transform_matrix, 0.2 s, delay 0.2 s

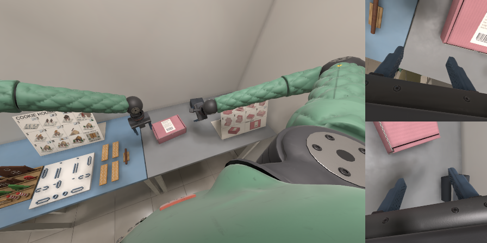R 610 -402 181, 58 11 -81, 81 -9 57, 77. L 625 -46 214, 0 0 -100, -1 -100 0, 77. Base. Head -29 50. Camera 129 -43 828, 56 -31 -77, -49 -87 0
right matrix: 0.013 0.813 0.582 0.610 0.990 -0.093 0.108 -0.402 0.142 0.575 -0.806 0.181; gripper: 0.077
left matrix: 1.000 -0.006 -0.004 0.625 -0.006 -1.000 0.000 -0.046 -0.004 0.000 -1.000 0.214; gripper: 0.077
base: 0.000 0.000 0.000
head: -0.507 0.874

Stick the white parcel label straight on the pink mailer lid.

right matrix: 0.014 0.814 0.581 0.611 0.990 -0.093 0.106 -0.401 0.140 0.573 -0.807 0.181
left matrix: 1.000 -0.006 -0.005 0.627 -0.006 -1.000 0.000 -0.045 -0.005 0.000 -1.000 0.213
base: 0.000 0.000 -0.001
